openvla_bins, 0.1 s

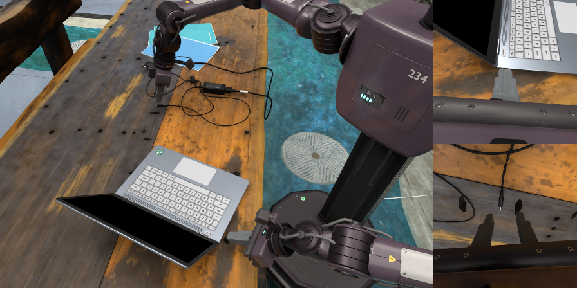R -207 -175 1072, -27 69 67, 19 72 -67, 36. L 41 227 730, -71 18 68, 44 -65 62, 0. Camera 728, 2 -68 -73

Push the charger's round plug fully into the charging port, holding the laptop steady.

128 128 129 128 129 129 83 128 128 128 128 128 128 1
